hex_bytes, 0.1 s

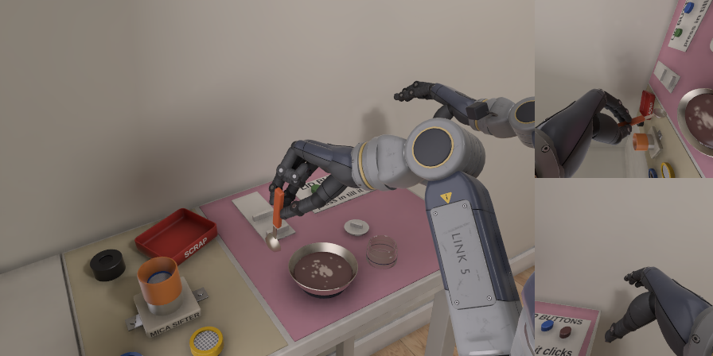R 260 422 854, -63 67 40, -15 -61 78, 96, tips 15 -12 123, 21 106 124, 4 106 125, -13 107 122, -28 104 102. L -3 380 527, -71 70 -6, 33 26 -91, 4, tips 15 -37 124, 23 -53 124, 6 -60 125, -10 -43 56, -22 -41 51. Base. Camera 1358, -4 53 85, 100 7 0

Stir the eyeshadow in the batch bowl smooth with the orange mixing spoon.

80080080080080080000080080080080080080080080080080080080080080080080C7CD7FB830851731FFF80080E8008008008008027F2807800800800800800800800800800
